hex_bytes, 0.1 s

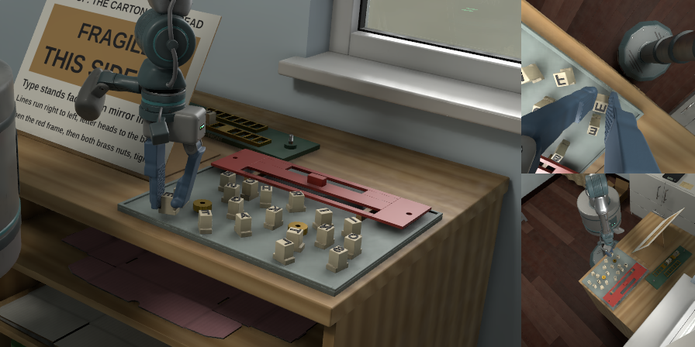R -119 535 1202, 0 100 0, -97 0 26, 19. Base. Camera 576, 2 37 93, 100 -6 0

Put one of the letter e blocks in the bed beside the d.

7EE7E57907F980381DD7E800800800
